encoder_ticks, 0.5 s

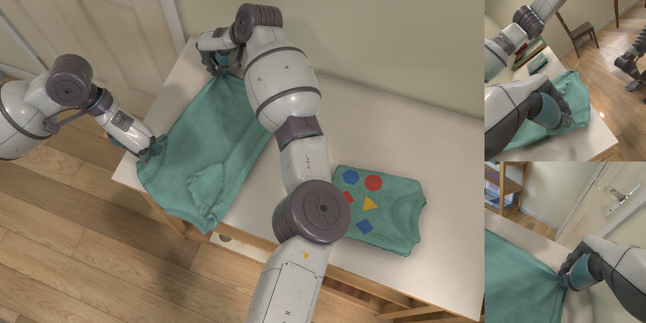R joints 117 3 -74 44 100 -67 -47, 931 173 823, 0 3 -100, 14 99 3, 0, tips 22 50 154, 32 66 156, 4 59 154. L joints 84 58 -39 115 101 -86 -43, 616 225 853, 1 2 -100, 4 100 2, 0, tips 21 -50 154, 30 -66 155, 6 -60 154. Torso joints 282. Base. Camera 360 -210 1743, 34 21 -92, 40 -91 -6
3377,2084,1210,2553,3183,1289,1509,0,22,50,154,32,66,156,4,59,154,3007,2704,1610,3357,3200,1075,1554,0,21,-50,154,30,-66,155,6,-60,154,282,0,0,2048

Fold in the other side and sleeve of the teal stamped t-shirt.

3366,2108,1231,2581,3194,1297,1498,0,25,86,138,28,41,144,6,49,148,3027,2688,1628,3355,3234,1068,1571,0,26,-86,137,29,-42,144,7,-50,148,282,0,0,2048
